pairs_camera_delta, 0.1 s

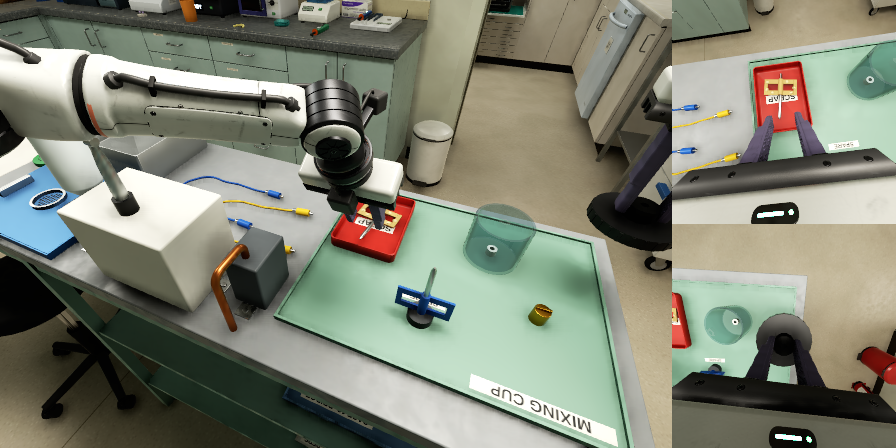R 418 -24 446, 0 73 68, 88 33 -35, 35. L 50 -12 563, 21 35 91, 92 25 -31, 40. Camera 464, 0 -73 -68

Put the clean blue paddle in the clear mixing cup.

R: position x=+0 y=+0 z=+0 grip=-10 | L: position x=+1 y=+9 z=-26 rotation rx=-10.8 ry=-5.5 rz=-16.3
